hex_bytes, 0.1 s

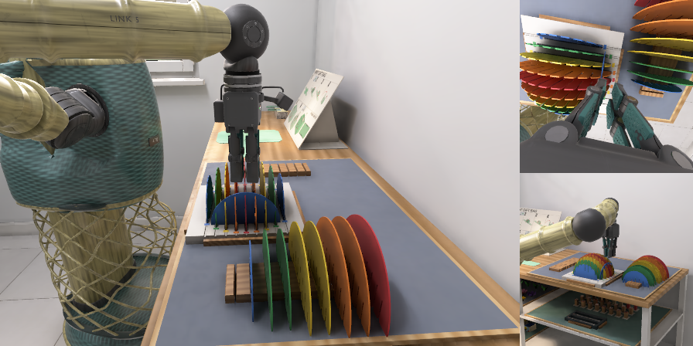R -29 214 534, 0 100 0, -8 0 -100, 13. Camera 364, 0 38 93, 100 1 0

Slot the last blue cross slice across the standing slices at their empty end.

82A8937F88017FE988E24
